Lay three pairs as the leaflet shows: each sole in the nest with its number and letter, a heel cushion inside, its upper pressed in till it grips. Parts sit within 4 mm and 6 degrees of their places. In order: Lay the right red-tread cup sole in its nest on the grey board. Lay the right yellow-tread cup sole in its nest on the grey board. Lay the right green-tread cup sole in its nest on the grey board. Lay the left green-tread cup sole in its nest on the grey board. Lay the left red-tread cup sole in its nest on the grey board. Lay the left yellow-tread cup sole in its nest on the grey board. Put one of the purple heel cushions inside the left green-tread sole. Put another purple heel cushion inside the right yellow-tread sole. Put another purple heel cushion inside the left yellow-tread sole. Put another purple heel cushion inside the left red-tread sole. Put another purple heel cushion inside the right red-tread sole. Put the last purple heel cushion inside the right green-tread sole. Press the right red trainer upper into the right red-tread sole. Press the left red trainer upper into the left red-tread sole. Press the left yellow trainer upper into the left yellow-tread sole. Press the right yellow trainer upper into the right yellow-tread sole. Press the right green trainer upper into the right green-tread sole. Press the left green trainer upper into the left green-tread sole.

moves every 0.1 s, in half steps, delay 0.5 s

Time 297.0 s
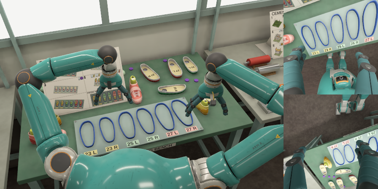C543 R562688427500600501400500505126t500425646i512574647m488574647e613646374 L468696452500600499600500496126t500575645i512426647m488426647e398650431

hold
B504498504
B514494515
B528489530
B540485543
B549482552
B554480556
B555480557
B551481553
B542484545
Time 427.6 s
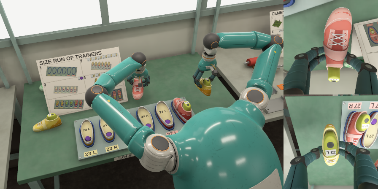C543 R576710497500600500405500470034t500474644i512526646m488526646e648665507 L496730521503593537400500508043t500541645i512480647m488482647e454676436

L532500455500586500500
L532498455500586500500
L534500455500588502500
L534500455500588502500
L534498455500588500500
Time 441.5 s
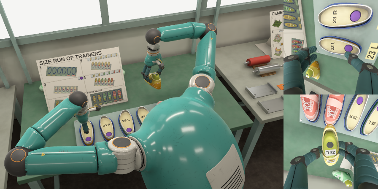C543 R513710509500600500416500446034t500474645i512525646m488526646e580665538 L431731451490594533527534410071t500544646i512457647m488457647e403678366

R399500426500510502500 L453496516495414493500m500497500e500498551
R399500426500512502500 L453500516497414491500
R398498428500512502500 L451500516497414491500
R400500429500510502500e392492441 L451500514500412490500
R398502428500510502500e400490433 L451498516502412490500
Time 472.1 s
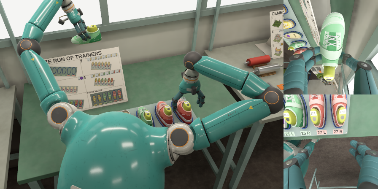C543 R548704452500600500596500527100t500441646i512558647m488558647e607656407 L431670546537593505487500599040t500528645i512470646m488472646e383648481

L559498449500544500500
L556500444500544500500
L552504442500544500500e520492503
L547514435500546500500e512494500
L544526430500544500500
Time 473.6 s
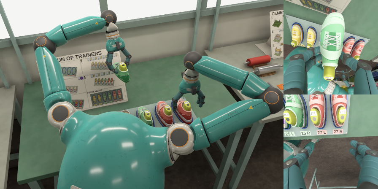C543 R548704452500600500596500527100t500441646i512558647m488558647e607656407 L475691497516593467589500545040t500528645i512470646m488472646e396650489

L505578448498500500500e516516513
L501576470
L500564486
L501548496
L500530500
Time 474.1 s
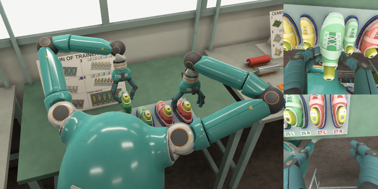C543 R548704452500600500596500527100t500441646i512558647m488558647e607656407 L479713469510593464596500527040t500528645i512470646m488472646e398652491

L500514502
hold
hold
L500498500
hold
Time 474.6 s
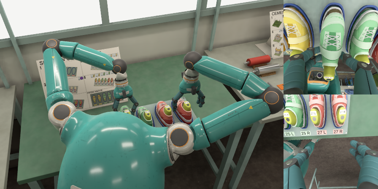C543 R548704452500600500596500527100t500441646i512558647m488558647e607656407 L480731463510593463596500527040t500528645i512470646m488472646e402658495

hold
L500500500
L500502502502500502500
L500506502501502504500
L502510502
L502516500
L500520500
L500524500
L500524500
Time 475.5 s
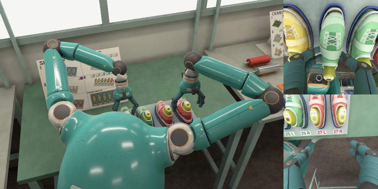C543 R548704452500600500596500527100t500441646i512558647m488558647e607656407 L480732463510593464596501528040t500528645i512470646m488472646e403658496

L500524500
L500522500e506504503
L500526502t500467485i500528491m500526491
L500530502
hold
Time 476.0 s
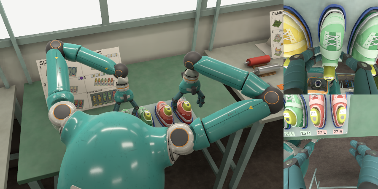C543 R548704452500600500596500527100t500441646i512558647m488558647e607656407 L480737464508593464596502527040t500528645i512470646m488472646e405661497

L498530502
L498526502
L498518502
L498506500
L498492500
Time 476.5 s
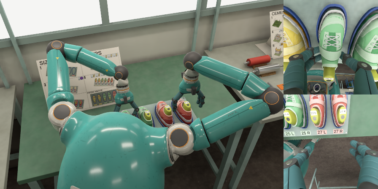C543 R548704451500600500596500527100t500441646i512558647m488558647e607656407 L480739464509593464596501527040t500527644i512469646m488471646e405661498

L498488500
L498486500
L500490500
hold
hold
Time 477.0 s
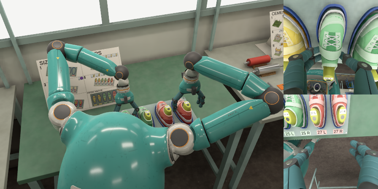C543 R548704451500600500596500527100t500441646i512558647m488558647e607656407 L480739464508593464596502527040t500527644i512469646m488471646e406661498

hold
L500502500500500502500
L500506500
R500500500 L500508498502500502500
L500508498502500502500t500475491i500522494m500521494
Lt500491498i500508499m500507499
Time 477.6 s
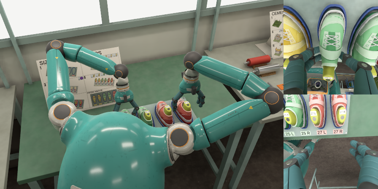C543 R548704452500600500596500527100t500441646i512558647m488558647e607656407 L480737464508593464596502527040t500527644i512469646m488471646e405660497

Lt500501500i500499500m500499500
L500498500t500502500i500498500m500498500
L500498498504500501500t500503500i500497500m500497500
L501492496522500504500t500503500i500496500m500496500
L503480492539500507500t500514500i500490500m500489500e540434476
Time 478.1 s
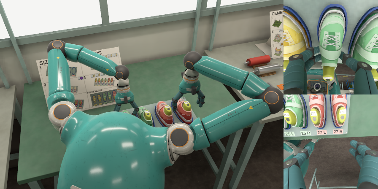C543 R548704452500600500596500527100t500441646i512558647m488558647e607656407 L480739463507593465596503527040t500527644i512469646m488471646e406661498

L504454490547500508500t500512500i500492500e547412461
L502430490543500507500t500510501m500493500e535424459
L501412494526500504500e506468479
L500404498t500504500i500497500m500497500e483492491
L498408502t500511500i500489500m500489500e479494492
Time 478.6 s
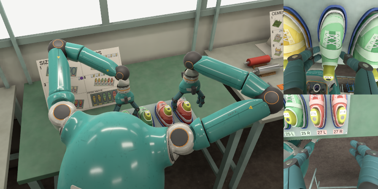C543 R548704452500600500596500527100t500441646i512558647m488558647e607656407 L480738463505596471596503527047t500531645i512466647m488467646e408658497

L498420500t500515500i500484500m500484500e487498496
L500446500500500502500t500513500e496500499
L502472502
L500490500
L500498500
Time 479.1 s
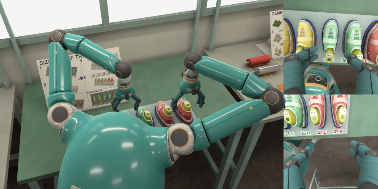C543 R548704451500600500596500527100t500441646i512558647m488558647e607656407 L481718462500600500596499527069t500544645i512458647m488458646e413644490

L500500500
hold
hold
hold
hold
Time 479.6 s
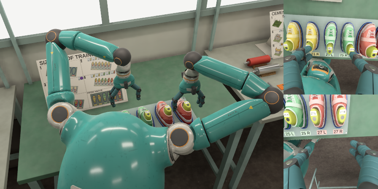C543 R548704452500600500596500527100t500441646i512558647m488558647e607656407 L481705462500600500596500527099t500559645i512443647m488442646e411643489

hold
hold
hold
hold
hold
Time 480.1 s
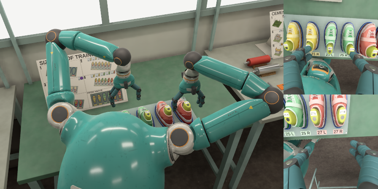C543 R548704452500600500596500527100t500441646i512558647m488558647e607656407 L481705462500600500596500527100t500559645i512442647m488442646e411643489

hold
hold
hold
hold
hold
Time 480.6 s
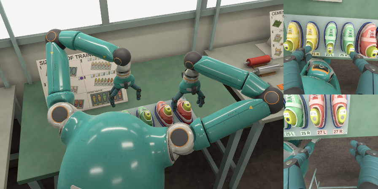C543 R548704452500600500596500527100t500441646i512558647m488558647e607656407 L481705462500600500596500527100t500559645i512442647m488442646e411643489

done
